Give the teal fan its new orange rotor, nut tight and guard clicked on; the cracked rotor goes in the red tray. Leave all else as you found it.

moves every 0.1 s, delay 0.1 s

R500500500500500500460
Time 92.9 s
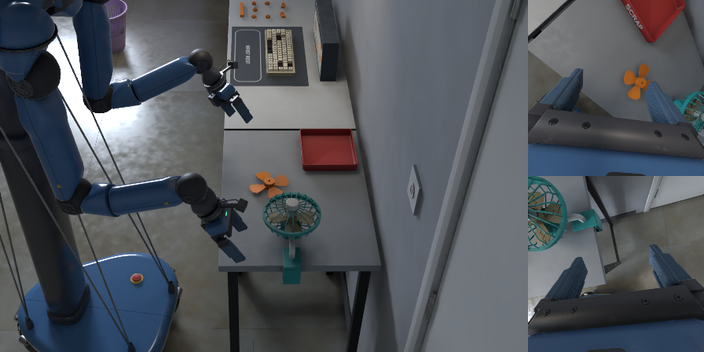C542 R493833554550586502498504400094e387803566 L487833690550586498556466424094e383803672

R504498500500499499460 L503499498501501500500
R509495500500498497460 L507498494502503499500
R520489499501496493500 L515495487504506498500
R532483498501494489460 L524492479507509496500
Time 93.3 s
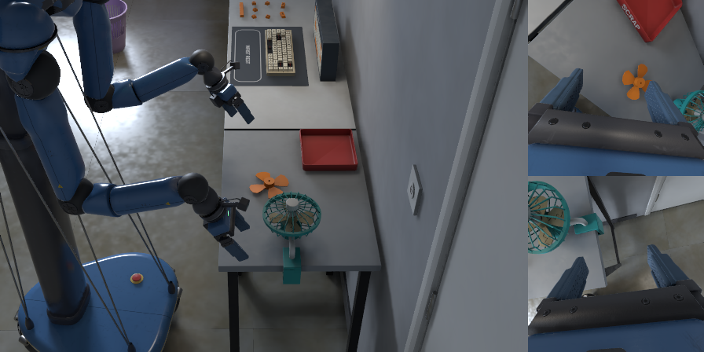C542 R497830554555584505502505400075e389803565 L491832687552586498551468421094e385803673

R542475496500493485470 L530489470509511494500
R548468493500492482500 L534486461510513493500
R545465491500493482500 L534483455509514493500
R538467491500495483500 L530482452509514492500
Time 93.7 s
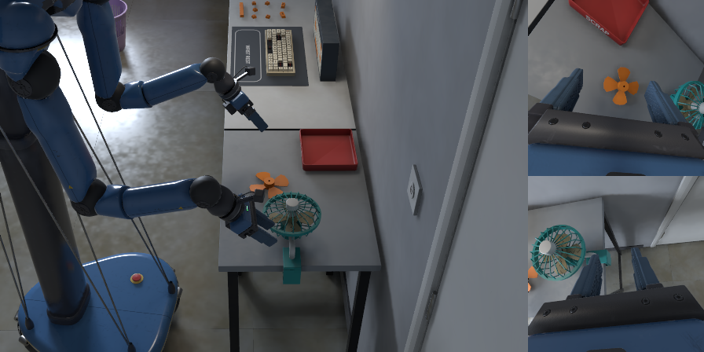C542 R519816551575565513515503401045e400801562 L507825668560580500530477407094e395803674

R528474492499497487500 L526481451508513492500
R517482495499498492500 L522480449507513492500
R508491498500499496500 L518479447507513491500
R502497499500500498500 L515480446506512491500
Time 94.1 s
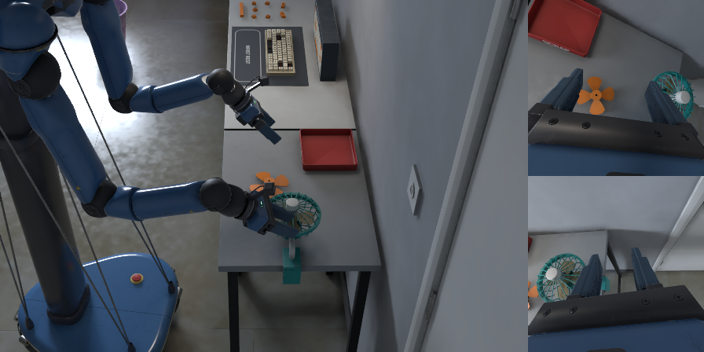C542 R526810549581558514517500402045e404799561 L516818648569573497511486402094e404802671

L511479445505512491500
L508478445505512492500
L504478445504511492500
L501478445504511491500
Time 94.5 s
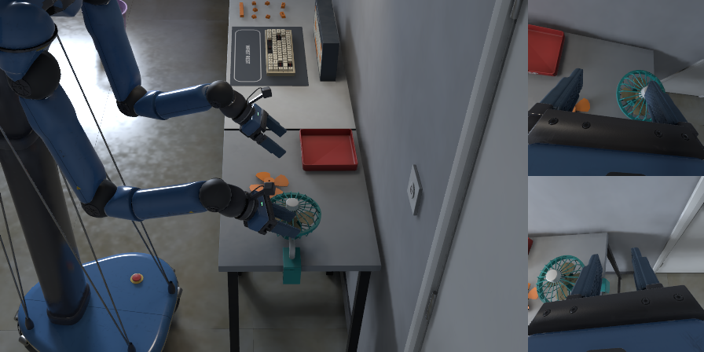C542 R526810549581557514517500401045e404799561 L520807620577563489490495401094e410801665

L498479449503510492500
L496482457502508493500
L496487468502506495500
L497491480501505497500
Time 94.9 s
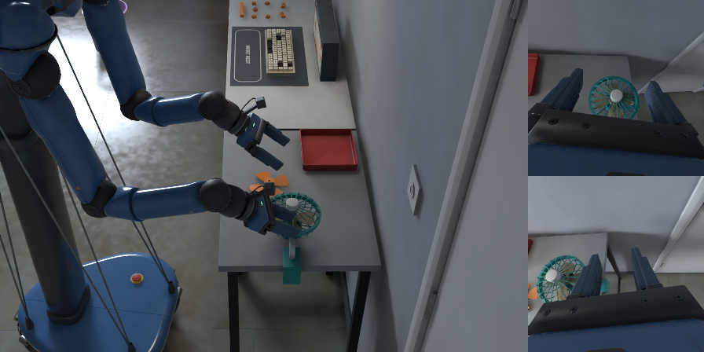C542 R526810549581557514517500401045e404799561 L519801604581556483480500402094e413799659

L498495490
hold
L500500500
hold
hold
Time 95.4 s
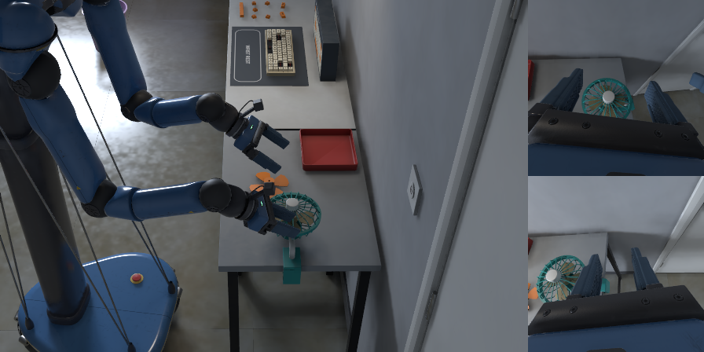C542 R526810549581557514517500401045e404799561 L519800602581555481477500403094e414799658

R500502500 L500502500
R500508500e500508500 L500508500e499508500
R500515500e500517500 L499516501e500517500
R500522500e500521500 L499522501e499522501
R500524500e499521500 L500524500e499521501
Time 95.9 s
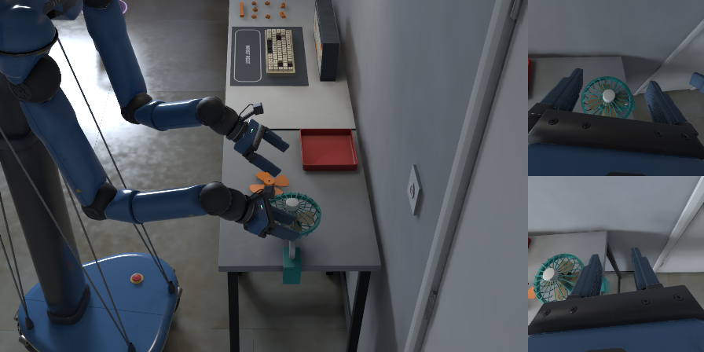C542 R526816549581557514517500401045e404805561 L518806602581555481477500403094e413805658

R500524500e499520500 L500524500e499521501
R500520500e500520500 L500520500e500520500
R500519500e500520500 L500518500e500520500
R500519500e500520500 L500518500e500520500
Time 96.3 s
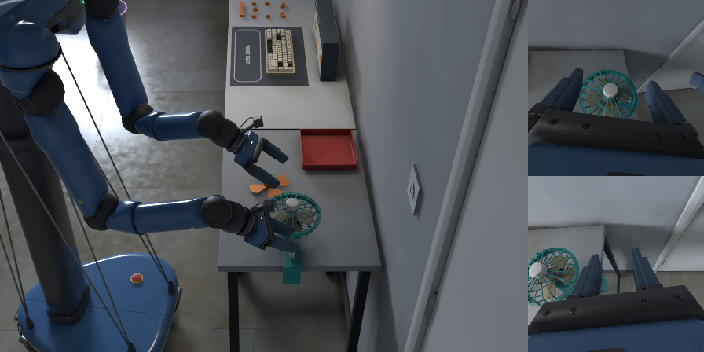C542 R526825549581557514517500401045e404814561 L519815602581555481477500403094e413814658

R500519500e500520500 L500519500e500520500
R500518500e500520500 L500518500e500520500
R500514500e501520500 L500514500e501520499
R499507500e502513499 L500507500e501513499
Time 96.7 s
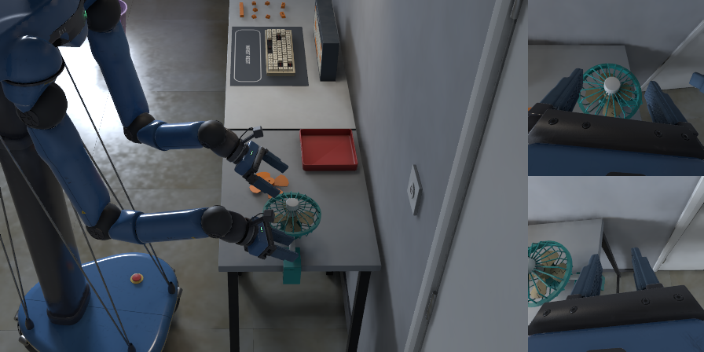C542 R526834549581557514517500401045e404823561 L519823602581555481477500403094e413823658

hold
R500499500
hold
hold
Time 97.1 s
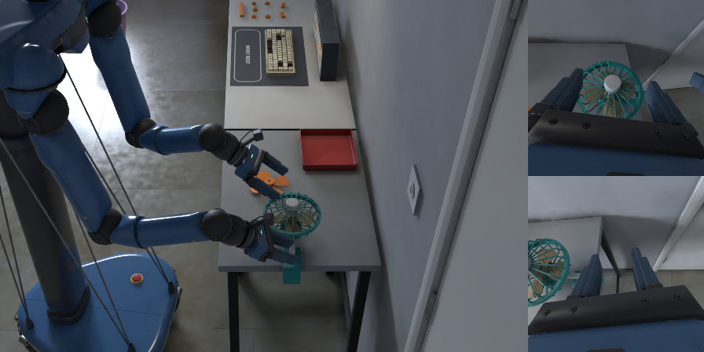C542 R526834549581557514517500401045e404824561 L519824602581555481477500403094e414824658

L504505499500500500468
L509510498
L516517496
L521523495
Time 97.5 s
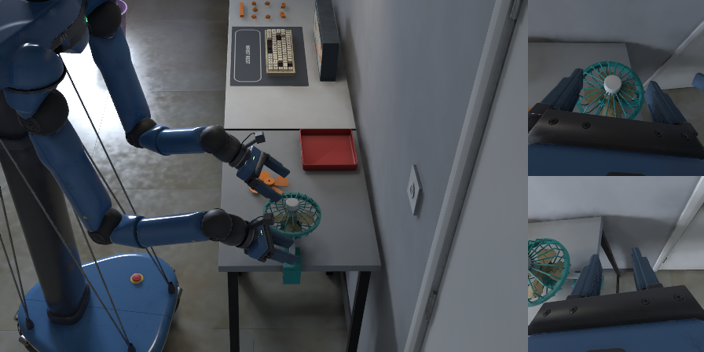C542 R526834549581557514517500401045e404824561 L523829601581555481477500403072e415824657

L519525496
L513524497
L506518499500500499500
L501512500
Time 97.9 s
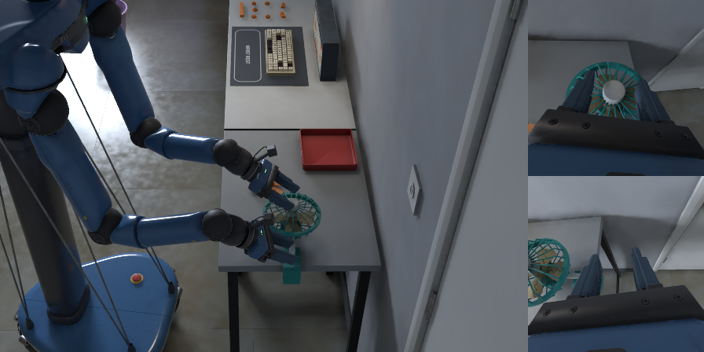C542 R526835549581557514517500401045e404824561 L529839599581555481477500403062e418823656

L499507500
hold
hold
L500500500500500500460
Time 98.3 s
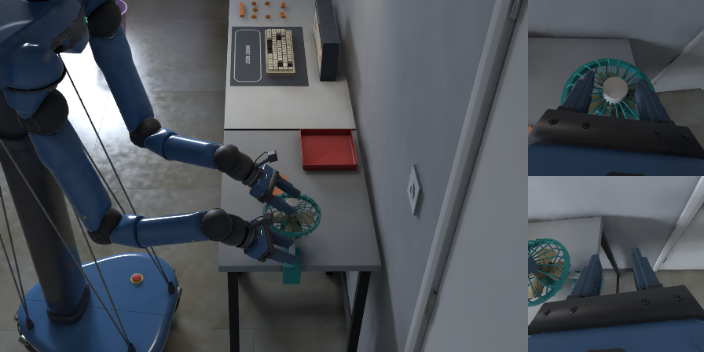C542 R526834549581557514517500401045e404824561 L529840599582555481477500403062e417823656

L500500500500500500460
L500500500500500500460
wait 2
L500501500499500501460
L500502500500500501464
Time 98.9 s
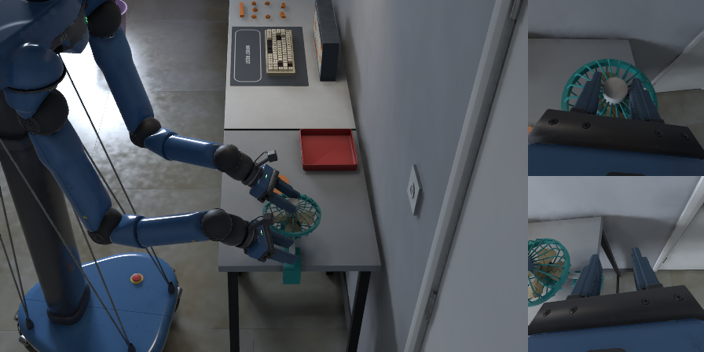C542 R526834549581557514517500401045e404824561 L529840599582554481477501403034e417823656

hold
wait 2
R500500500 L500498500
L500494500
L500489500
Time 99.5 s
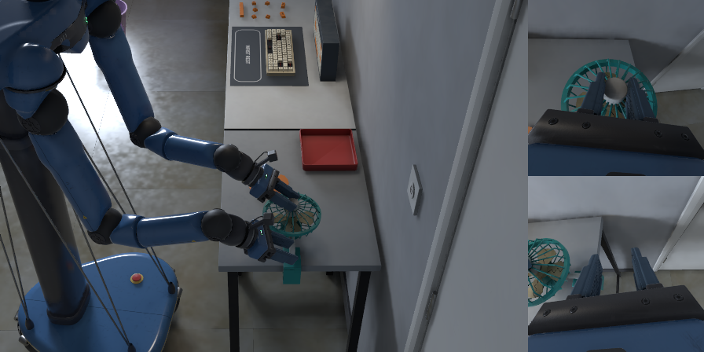C542 R526835549581557514517500401045e404824561 L529840599582555481477501403033e418823656

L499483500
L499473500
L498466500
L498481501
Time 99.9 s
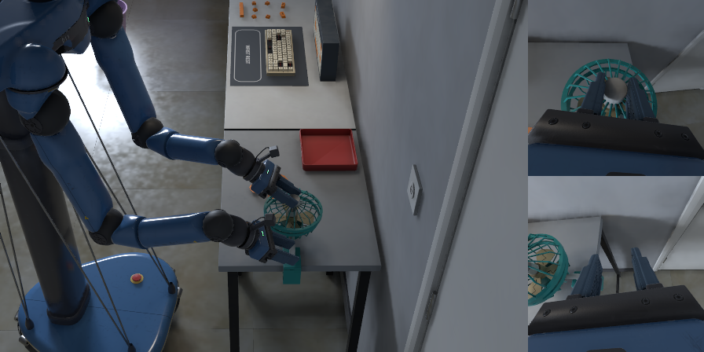C542 R526834549581557514517500401045e404824561 L529832599581555481477500403034e419822655

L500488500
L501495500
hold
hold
